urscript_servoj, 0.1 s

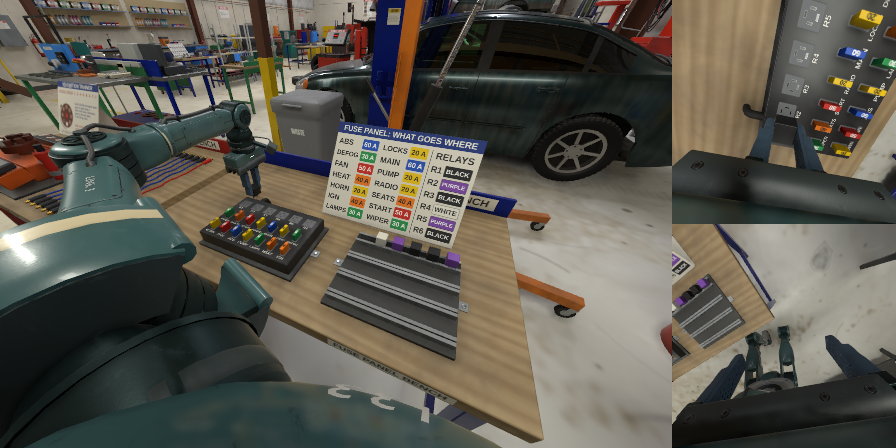R joints 153 34 -120 86 -42 105 -136, 393 -200 440, 0 0 -100, 0 -100 0, 110. L joints 110 87 -111 68 91 -90 -91, 362 655 118, -1 0 -100, -95 -32 1, 27. Torso joints 346. Base. Head 43 40. Camera 91 58 484, 56 52 -64, 68 -73 0
servoj([2.6724, 0.6002, -2.0920, 1.4966, -0.7295, 1.8388, -2.3692]) # right
rq_move(0) # right
servoj([1.9222, 1.5135, -1.9348, 1.1837, 1.5907, -1.5742, -1.5808]) # left
rq_move(193) # left
set_torso([0.346])
set_base([0.000, 0.000, 0.0000])
set_head([0.7510, 0.6976])

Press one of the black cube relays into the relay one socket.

servoj([1.8902, 1.5108, -1.9302, 1.0608, 1.5967, -1.5491, -1.7006]) # left
rq_move(255) # left
set_base([0.000, 0.000, 0.0001])
set_head([0.7485, 0.6966])
